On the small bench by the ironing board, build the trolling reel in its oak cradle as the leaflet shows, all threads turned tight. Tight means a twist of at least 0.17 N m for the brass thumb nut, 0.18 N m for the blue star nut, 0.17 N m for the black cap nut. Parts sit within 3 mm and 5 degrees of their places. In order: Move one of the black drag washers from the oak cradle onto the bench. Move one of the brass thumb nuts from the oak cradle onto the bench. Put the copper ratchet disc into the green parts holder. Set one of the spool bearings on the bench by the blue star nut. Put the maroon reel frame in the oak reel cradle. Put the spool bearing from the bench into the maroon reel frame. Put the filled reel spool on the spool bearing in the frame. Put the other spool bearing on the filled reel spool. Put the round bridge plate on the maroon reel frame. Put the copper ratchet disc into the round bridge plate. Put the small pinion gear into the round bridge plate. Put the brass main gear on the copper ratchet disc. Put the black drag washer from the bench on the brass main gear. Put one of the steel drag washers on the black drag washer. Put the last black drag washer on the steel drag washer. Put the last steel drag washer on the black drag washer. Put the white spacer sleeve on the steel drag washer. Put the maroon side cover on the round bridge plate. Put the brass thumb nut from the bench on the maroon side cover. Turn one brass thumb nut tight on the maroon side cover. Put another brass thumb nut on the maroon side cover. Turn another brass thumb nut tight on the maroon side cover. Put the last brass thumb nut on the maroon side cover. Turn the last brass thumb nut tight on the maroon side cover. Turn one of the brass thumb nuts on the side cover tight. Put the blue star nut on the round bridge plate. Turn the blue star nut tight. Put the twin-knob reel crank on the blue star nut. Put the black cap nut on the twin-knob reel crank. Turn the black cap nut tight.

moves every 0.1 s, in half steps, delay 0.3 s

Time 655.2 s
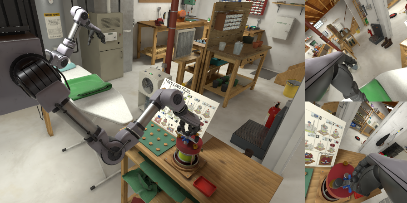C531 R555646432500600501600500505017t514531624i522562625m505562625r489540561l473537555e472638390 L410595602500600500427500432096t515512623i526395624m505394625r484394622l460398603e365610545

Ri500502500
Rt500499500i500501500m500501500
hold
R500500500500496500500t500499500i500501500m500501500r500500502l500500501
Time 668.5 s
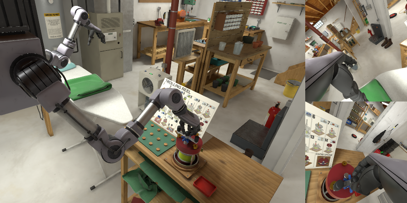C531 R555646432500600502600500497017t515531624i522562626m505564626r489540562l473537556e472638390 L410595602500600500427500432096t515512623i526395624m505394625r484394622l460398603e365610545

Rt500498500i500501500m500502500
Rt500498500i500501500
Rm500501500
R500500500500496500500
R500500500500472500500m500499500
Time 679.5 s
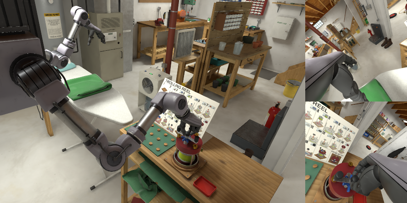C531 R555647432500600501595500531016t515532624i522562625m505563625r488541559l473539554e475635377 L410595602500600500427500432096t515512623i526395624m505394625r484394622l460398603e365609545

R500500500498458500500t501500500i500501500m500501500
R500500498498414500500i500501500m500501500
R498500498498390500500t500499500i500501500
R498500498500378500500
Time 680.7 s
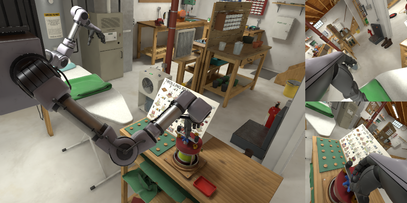C531 R555647432501600499504501600021t515529624i522566625m505565625r489540565l473538559e486621371 L410595602500600500427500432096t515512623i526395624m505394625r484394622l460398603e365609545

R500500502500610500500t502519494i499492498m500491497r500500497l500500498
R501500504502618498500t502517495i499493498l500500498
R501500504502622498500t502515495i500494498m500492497r500500497l500500498
R502500502500622498500t502513496i500495499m500494498r500501497l500500498
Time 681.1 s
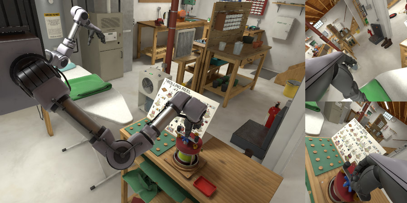C531 R555647431500600499538501593015t515533623i522562624m505563624r489540563l473538556e484623368 L410595602500600500427500432096t515512623i526395624m505394625r484394622l460398603e365609545

R502500502500618498500t501509497i500497499m500496498r500500498
R502500502498602498500t500503499i500499500m500499500r500500501l500501500
R502500502498582500500t499500500i500500499m500501500l500500501
R500500500498548500500i500501500r500500502
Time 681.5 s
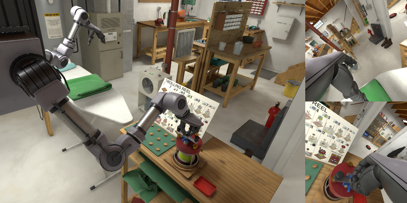C531 R555647432500600501595500532015t515532624i522562625m505563624r488541559l473538554e475635377 L410595602500600500427500432096t515512623i526395624m505394625r484394622l460398603e365609545

R500500500t501500500m500501500
Rt501500500i500501501m500501500
R500500500t501499500i500501500m500501500
Ri500501500
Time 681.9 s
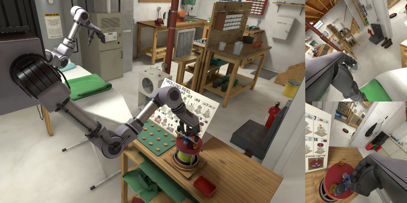C531 R555647432500600501599500484018t514530624i522563624m505564625r489541560l473538555e471639397 L410595602500600500427500432096t515512623i526395624m505394625r484394622l460398603e365610545

hold
R500500500498496500500
R500500500498472500500i500499500
R500500500500442500500t500499500r500500501l500500501
R499500496500410500500i500501500r500499502l500500502
R500500498500388502500m500501500r500499503l500500503
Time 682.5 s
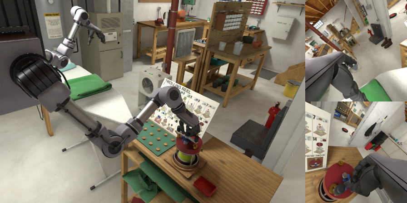C531 R555647432500600500599500485021t515529624i522565625m505565625r489541561l473538555e471639397 L410595602500600500427500432096t515512623i526395624m505394625r484394622l460398603e365609545

R498498498500378502500t500499500r500500503l500500503
R498498498502380502500t500499500i500501500r500500503
R497498496504376501500l500500502
R500496498504380501500t500501501i500500501m500499501r500500502
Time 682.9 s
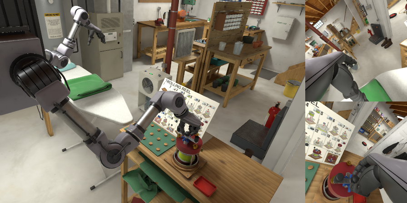C531 R555647432500600498591501542022t515528624i522565625m505565625r489540563l473538556e475635379 L410595602500600500427500432096t515512623i526395624m505394625r484394622l460398603e365609545

R500496500504396501500t500503501i500497501m500497501
R500498500504424501500t501507498i500498499m500497499r500501500
R500498500502484502500t500502500i500499500m500499500r500500501
R500500502500540500500i500499500m500499500r500499500
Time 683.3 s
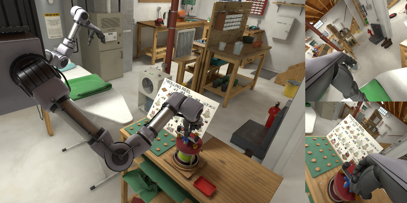C531 R555647431500600498528502596023t515528624i522566625m505566625r489540566l473538559e484623369 L410595602500600500427500432096t515512623i526395624m505394625r484394622l460398603e365609545

R500502500498586500500t500501500i500501501m500500501
R498502502500610500500t501507498i500498499m500497499r500500498l500500499
R500500502502620500500t501511497i500497499m500495498r500500497l500500497
R501500504502622498500t500507498i500498499m500496498r500500497
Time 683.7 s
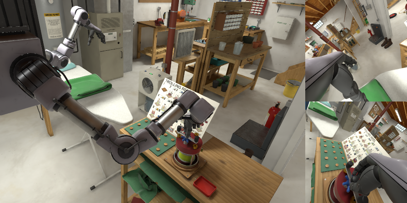C531 R555647432500600499510501599020t515529625i522564625m505564625r489540567l473538559e487621371 L410595602500600500427500432096t515512623i526395624m505394625r484394622l460398603e365609545

R503500504500622498500i500498500m500496499r500500497
R502498502500622498500t501504499m500497499l500500499
R502498502498604498500t501502500i500499500m500499500r500500501l500500501
R500498502498574498500t501500500i500501500m500501500
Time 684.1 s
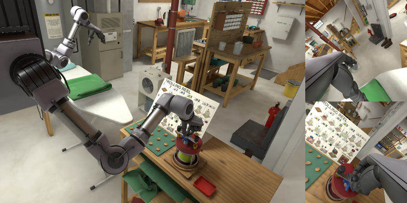C531 R555647432499600500579501561016t515532624i522563625m505563625r489540564l473538557e477631371 L410595602500600500427500432096t515512623i526395624m505394625r484394622l460398603e365609545

R500498502498516498500
R500500498498458500500t500500499i500502500m500501500
R499500496498414500500t500499500i500502500m500501500
R498500498498392500500t499499500m500502500
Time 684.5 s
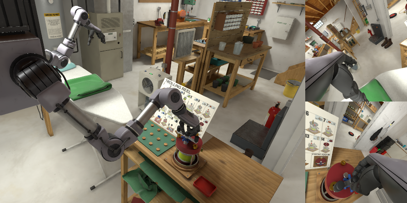C531 R555647432500600501600500492018t515531624i522563625m505564626r489540563l473538557e471639394 L410595603500600500427500432096t515512623i526395624m505394625r484394622l460398603e365610545

R498500498500382500500
R498498498502380502500
R500498498502376502500t500498500r500500501l500500501
R502496500502382502500t500502500i500499500m500498500r500500502l500500502
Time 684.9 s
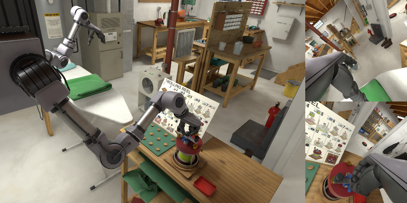C531 R555647432500600499591500542021t515529624i522565625m505566626r489540564l473538558e475635379 L410595602500600500427500432096t515512623i526395624m505394625r484394622l460398603e365609545

R500496498504396501500i500499500m500499500
R500496500504426501500t501508498i500497499m500496498r500501500l500499500
R500500500502482502500t500499500i500498500m500498500r500500501l500500501
R500500502500540502500t501504499m500498499r500501500l500500499
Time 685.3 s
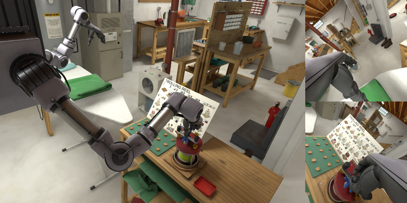C531 R555647432500600498528502596022t515529624i522565625m505566625r489540565l473538558e484623369 L410595602500600500427500432096t515512623i526395624m505394625r484394622l460398603e365609545

R498502500498586500500t501510497i500497499m500497499r500500498l500501498
R498502502500608500500t501515496i500495499m500494498r500500497
R501500504502618498500t501512497m500493498r500500497l500500498
R503500504502620498500t501510498i500496499r500500497l500500498
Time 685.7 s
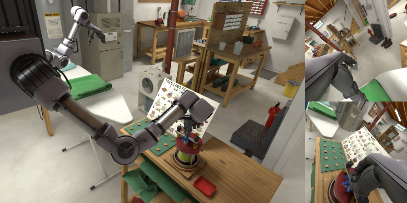C531 R555647432500600500511500599019t515530624i522563625m505564625r489540566l473538559e486621371 L410595602500600500427500432096t515512623i526395624m505394625r484394622l460398603e365609545

R502500502500620498500r500500497l500500498
R502500502498620500500t501507498i500498499m500497499r500500498
R502500500498602500500t500502499i500499500m500499500r500500501l500500501
R500500500498574498500t500500499i500500501m500501500r500500502
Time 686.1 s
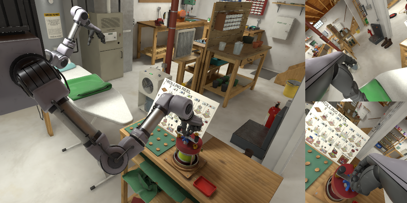C531 R555647432500600500580500560016t515532624i522562625m505563625r489540562l473538556e477632372 L410595602500600500427500432096t515512623i526395624m505394625r484394622l460398603e365609545

R500500500496518499500t500499500i500501500
R498500500496462501500m500501500
R500500498498420500500t500499500i500501499m500501499
R500500498500398500500t500499500i500502500m500502500
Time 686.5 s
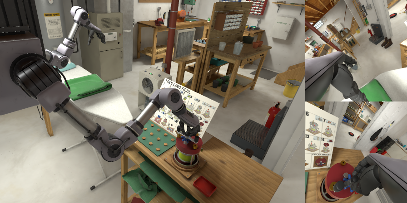C531 R555647432500600501600500492018t515531624i522563625m505564625r489540562l473538556e471639394 L410595602500600500427500432096t515512623i526395624m505394625r484394622l460398603e365610545

R498500498500386502500t500499500
R498498498500388502500i500500501m500499500r500500504l500499503
R498498498502404502500t500501500i500501500m500499500
R500498498504430501500t501508498i500497499m500496499r500500502l500500501
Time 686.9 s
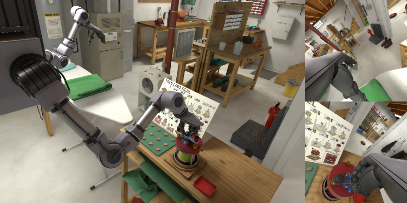C531 R555647432501600499593500538021t515529624i522564625m505566625r489540562l473538557e474636380 L410595602500600500427500432096t515512623i526395624m505394625r484394622l460398603e365609545

R500500500502484502500t500502500i500498500m500498500r500500501l500500501
R500500500502538500500t500504499i500497499
R500500502500580500500t500510497i500495499m500495498r500500497l500500498
R502500502500602500500t502516495i499493498m500493497
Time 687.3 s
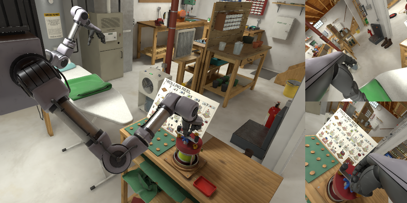C531 R554647432500600499549501587020t515530624i522565625m505565625r489540566l473537559e481625367 L410595602500600500427500432096t515512623i526395624m505394625r484394622l460398603e365609545

R503500504500614500500t502513496
R502498502500610498500t502510498i500495499m500495499l500500499
R502498502498598498500t500503500i500499500m500499500r500500501l500500501
R500498502498574500500t499500500i500501500m500501500
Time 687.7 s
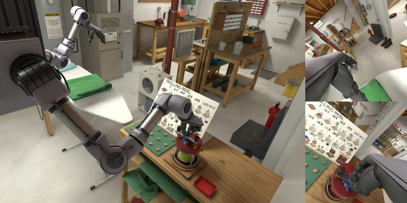C531 R555647432499600500583501556016t514532623i522562625m505564625r489540564l473538558e476632373 L410595602500600500427500432096t515512623i526395624m505394625r484394622l460398603e365610545

R500500500498542500500t500499500i500501500m500501500
R500500500i500502500m500501500
hold
R500500500498500500500
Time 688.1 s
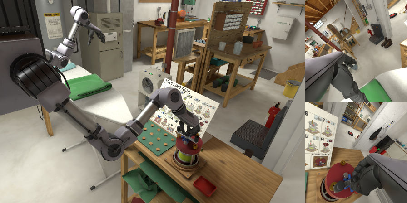C531 R555647432500600501600500491017t514531624i522563625m505564625r489540564l473538558e471639395 L410595602500600500427500432096t515512623i526395624m505394625r484394622l460398603e365610545

Rt500500499
hold
R500500500500496500500
R500500500500472500500
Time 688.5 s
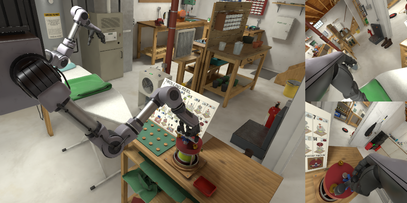C531 R555647432500600500599500484020t514530624i522565625m505565625r489540564l473538558e471639398 L410595602500600500427500432096t515512623i526395624m505394625r484394622l460398603e365609545

R502500498500444500500
R501500496500414500500
R502500498500394500500
R500500498502382500500t500501500
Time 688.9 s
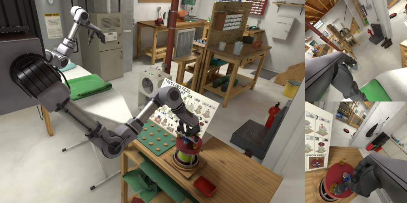C531 R555647432500600500600500491020t514530623i522565625m505565625r489540564l473538558e471639395 L410595603500600500427500432096t515512623i526395624m505394625r484394622l460398603e365609545

R500498498502386502500
R500498498502402502500
R502496500504422501500t500497501i500499500m500498500r500500502l500500502
R502498500504454501500i500496500m500495500
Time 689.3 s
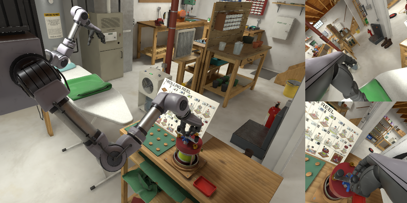C531 R555647432500600498581501558021t515529623i522565625m505565625r489540564l473538558e477632373 L410595602500600500427500432096t515512623i526395624m505394625r484394622l460398603e365609545

Rl500500501
Ri500496500m500496500
Rt501512498i500496499m500496498r500500499l500500499
Rt503523492i499491496m500491495r500500497l500500497
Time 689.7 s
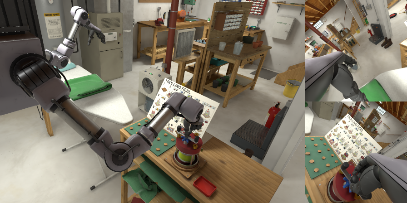C531 R555647432500600500539500592021t515528624i522564625m505564625r489540565l473538559e483624368 L410595602500600500427500432096t515512623i526395624m505394625r484394622l460398603e365609545

Rt504531488i499486494m500487493
Rt503527489i499487495m500488494r500500497
R500500500500504500500i499485495m500487494r500500497l500500498
R500500500500522500500i499486495l500500498
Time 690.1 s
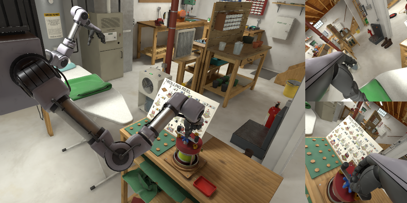C531 R555647432500600500538500593015t515530624i522561625m505560625r489540565l473538559e483624367 L410595602500600500427500432096t515512623i526395624m505394625r484394622l460398603e365609545

R500500500500546500500t502525490r500500497l500500498
R500500500498570500500t503523492i499487496m500488495r500501497l500500498
R500500502498586500500t503522492i499488496m500489495l500501498
R500500502500582498500t503521493r500501498l500501498
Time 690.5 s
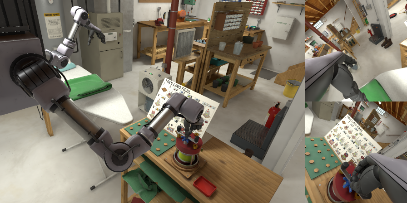C531 R555647432500600500544500590014t515532624i522561625m505560624r489540561l473538555e482624367 L410595602500600500427500432096t515512623i526395624m505394625r484394622l460398603e365609545

R500500500500564498500t503520493i499489496m500490496r500501498l500501498
R500500500500536500500t503519494i499490497m500491497
Rt503518494i499491497r500501499l500501499
Rm500491496r500501499l500501499
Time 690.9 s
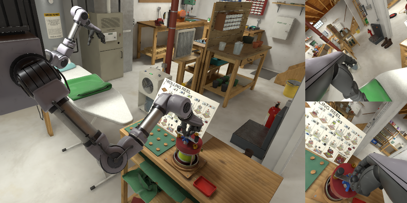C531 R555647432500600500584500554014t514531624i522561625m505560625r488541558l473538553e476633373 L410595602500600500427500432096t515512623i526395624m505394625r484394622l460398603e365609545

Rt503517495m500492496
Rt502513496i499493498m500494497
Rt501504499i500498499m500498499
R500500500t500500499i500501500m500500501r500499501
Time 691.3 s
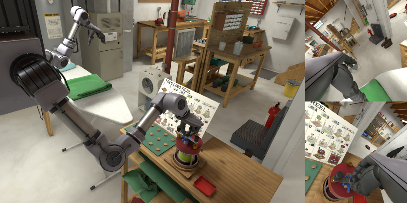C531 R555647432500600501591500540015t514531624i522561625m505560625r488543556l472540551e475635377 L410595602500600500427500432096t515512623i526395624m505394625r484394622l460398603e365609545

Rt500499500m500501500l500500501
Ri500501500
Rt500499500i500501500m500501500
Rt500498500i500503500m500503500
Rt500497500i500503500m500504500
Rt500498500
Rt501500500m500503500r500499504l500498503
Ri500501500r500499505l501498505
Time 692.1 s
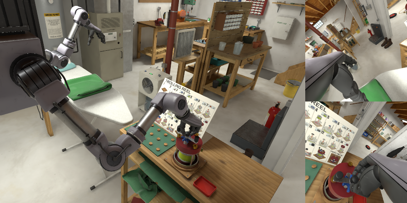C531 R555647432500600500591500541021t514528624i522564625m505563625r488542557l472540552e475635378 L410595602500600500427500432096t515512623i526395624m505394625r484394622l460398603e365609545

Rm500501500r500498506l500498505
Rr500499505l500500504
Rr500500504l500500503
Rr500500503
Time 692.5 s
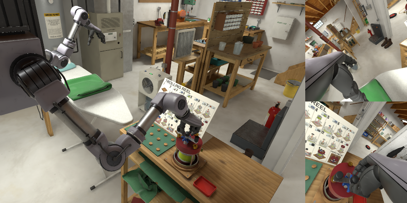C531 R555647432500600500591500541025t515527624i522566625m505567625r489541561l473538556e475635378 L410595602500600500427500432096t515512623i526395624m505394625r484394622l460398603e365609545

R500500500500496500500
R500500500500478500500
R500500498498454500500
R500500498500430500500
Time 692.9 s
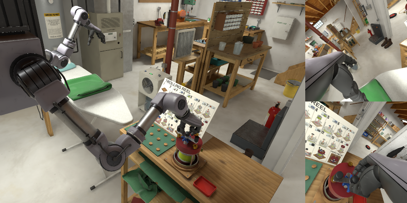C531 R555647432500600500591500541025t515527624i522567625m505567625r489540565l473538559e475635378 L410595602500600500427500432096t515512623i526395624m505394625r484394622l460398603e365609545

R500498500500412500500
R500498498502406500500
R502498500502406500500
R502498498502420502500
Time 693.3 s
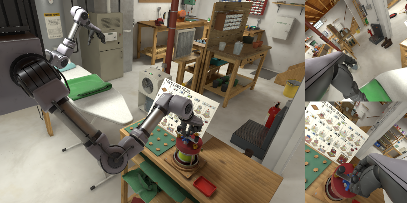C531 R555647432500600499570501572025t515527624i522567625m505567625r489540566l473538559e478630370 L410595602500600500427500432096t515512623i526395624m505394625r484394622l460398603e365609545

R500496502502436502500i500499500m500498500
R498498500502464500500t500504500i500496500m500495500
R498500500500486500500
Ri500495500m500495500
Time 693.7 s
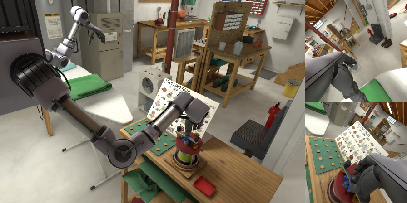C531 R555647432500600500516500599025t515527624i522567625m505567625r489540566l473538559e485622370 L410595602500600500427500432096t515512623i526395624m505394625r484394622l460398603e365609545

Rt500503500i500496500m500499500
Rt501505499i500498499m500497499
R500500500t502517494i499493497m500492496r500501498l500500498
Rt503524491i499489496m500488494r500500497
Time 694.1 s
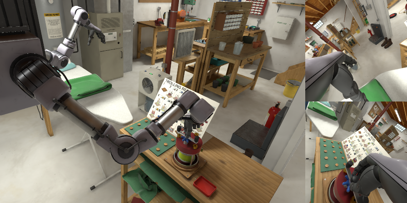C531 R555647432500600500505500600018t515530624i522562626m505563626r489540566l473538559e487620372 L410595602500600500427500432096t515512623i526395624m505394625r484394622l460398603e365609545

R500500500500504500500t502518494i499491497m500491496l500500497
R500500502500524500500t501518494i499490497m500490496r500500497
R502500502500548500500r500500497l500500498
R502500500500572500500l500500498
R502498500500584500500t502519493r500500497l500500498
R500498500500580498500t503521493i499490497m500490496l500500498
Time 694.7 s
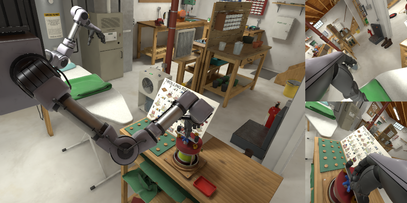C531 R555647432500600500511500599015t515532624i522561625m505561625r489540563l473538556e487621371 L410595602500600500427500432096t515512623i526395624m505394625r484394622l460398603e365609545

R502498500500564498500t503523491i499489496m500489495r500501497l500501498
R502498500500536500500t504524491m500488495l500501498
R502498500500514500500t503516495i499492498m500492497r500501498l500501498
Rt504517494m500491496r500501498
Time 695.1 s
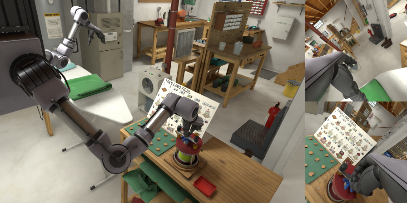C531 R555647432500600500561500579014t514532624i522561625m505562625r489540559l473538554e480627367 L410595602500600500427500432096t515512623i526395624m505394625r484394622l460398603e365609545

Rt504519493i499491497m500490496r500501499l500501499
Rt503515495i499493497m500492497
Rt501505499i500498499m500497499
Rt499500500i500501500m500501500r500499501l500499501
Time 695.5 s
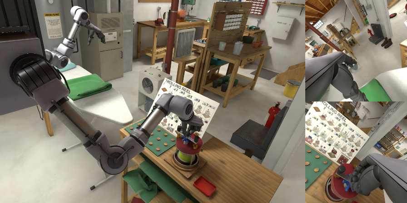C531 R555647432500600500573500568015t514532624i522561625m505562625r488541557l473539552e478630369 L410595602500600500427500432096t515512623i526395624m505394625r484394622l460398603e365609545

Rt500499500
R500500500i500501500m500501500
Rt500499500i500501500m500501500
Rt500498500i500503500m500503500
Rt500497500i500503500
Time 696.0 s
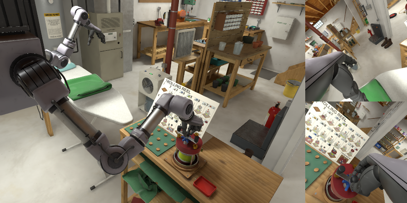C531 R555647432500600500573500568019t514529624i522563625m505563625r488541557l473538552e478630369 L410595602500600500427500432096t515512623i526395624m505394625r484394622l460398603e365609545

hold
Rt500499500m500502500r500499504l500499503
Rt501500500m500501500r500499506l500499505
hold
Rr500500505l500500504
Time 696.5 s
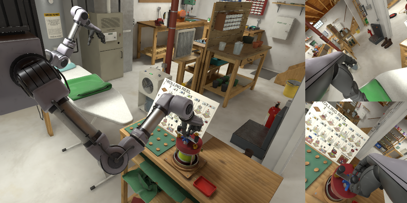C531 R555647432500600500573500568024t514527624i522566625m505566625r488541557l473538552e478630369 L410595602500600500427500432096t515512623i526395624m505394625r484394622l460398603e365609545

Ri500501500
Rr500500503l500500502
R500500500500496500500
R500500500500480500500
